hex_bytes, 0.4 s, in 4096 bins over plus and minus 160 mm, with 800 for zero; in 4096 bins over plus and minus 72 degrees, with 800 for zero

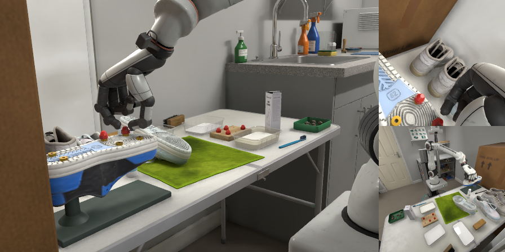R -150 210 813, -1 100 2, -89 -2 45, 8, tips 24 45 155, 25 89 157, 9 61 103, -14 59 89, -31 57 81. Base. Camera 1072, -1 24 97, 100 3 0

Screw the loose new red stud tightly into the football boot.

80780D80480380F632F0080080080080080080080280681A8017F28268027F681F800800800
